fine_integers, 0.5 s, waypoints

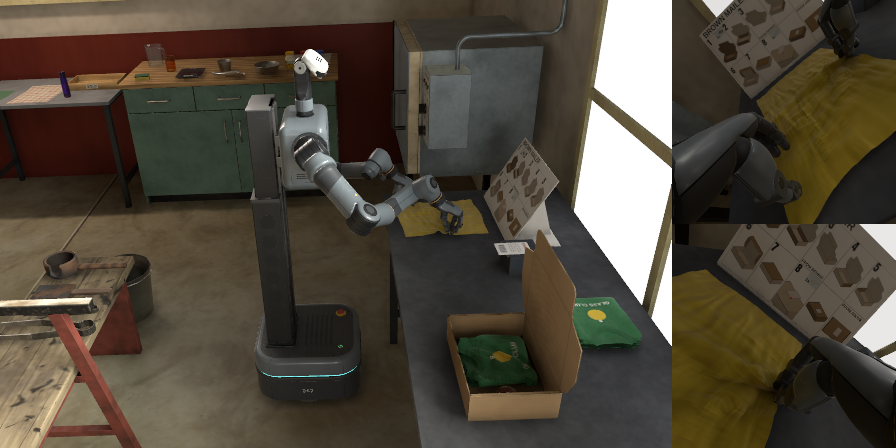R 590 -119 22, 0 2 -100, 100 4 0, 0, tips 15 37 124, 24 50 125, 6 51 125, -13 47 121. L 436 103 24, 1 -1 -100, -100 -4 -1, 47, tips 17 -14 124, 26 -78 125, 6 -77 124, -15 -78 121. Base. Camera 227 -2208 1210, -3 87 -48, 100 1 -4
59045,-11917,2155,-21653,-22579,-155,0,1493,3660,12422,2369,4962,12467,560,5123,12523,-1257,4715,12109,43561,10294,2438,-22642,21750,-184,4655,1678,-1436,12365,2633,-7753,12475,560,-7728,12410,-1532,-7763,12136,0,0,0

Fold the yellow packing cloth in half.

59055,-11930,2145,-21655,-22575,-160,0,2192,7296,10666,2168,2851,11456,560,3976,11929,-1308,4780,12108,47920,10178,4970,-22661,21698,-55,4591,1678,-1536,12365,2650,-7787,12478,560,-7737,12406,-1510,-7712,12138,0,0,-5
